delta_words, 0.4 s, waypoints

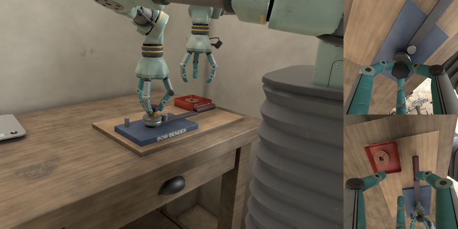R 95 185 984, -1 100 0, 4 0 -100, 74, tips 0 -45 146, 39 23 147, -39 23 147. L -51 239 779, 0 100 -1, 96 0 27, 32, tips 0 24 145, 20 -13 145, -21 -11 145. Base. Camera 331, 1 32 95, 100 -3 0

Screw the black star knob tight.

R right 0 close 1t500500500i499500500m500500500 L left 1 up 1 cw 53 close 15t500471483i465524470m537520472 B500500500
